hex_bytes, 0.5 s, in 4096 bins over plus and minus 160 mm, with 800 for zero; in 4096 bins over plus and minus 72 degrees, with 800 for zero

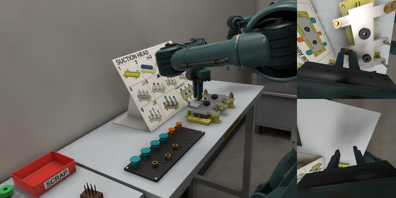R 383 347 1268, 0 100 -1, 98 0 -20, 41. L 177 404 1072, -1 100 -1, 45 0 -89, 15. Base. Camera 468, -3 35 94, 100 8 0

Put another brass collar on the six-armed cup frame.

800800800800800800A008027FF805800800800BA3800800800
